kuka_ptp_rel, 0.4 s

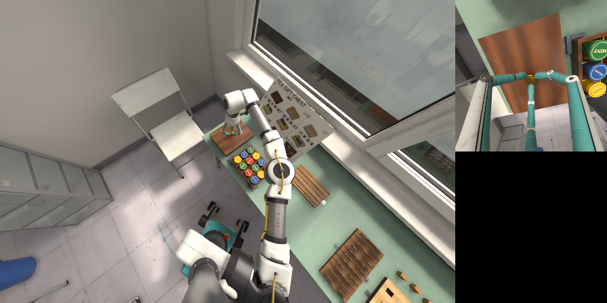R joints 112 -14 -93 37 -83 92 30, 660 223 70, 0 0 -100, -93 -37 0, 21, tips 0 -18 198, 14 8 197, -15 9 197. Torso joints 161. Base. Camera 260 26 907, 31 18 -93, 49 -87 0

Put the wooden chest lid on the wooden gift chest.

PTP_REL {A1 -0.05, A2 0.06, A3 -0.03, A4 0.16, A5 -0.02, A6 -0.06, A7 0.10}
GRIP(25.3)
SET_thumb({thumb_x 0.0, thumb_y -0.6, thumb_z 2.0})
SET_index({index_x 1.7, index_y 1.2, index_z 2.3})
SET_middle({middle_x -2.9, middle_y 1.7, middle_z 2.5})
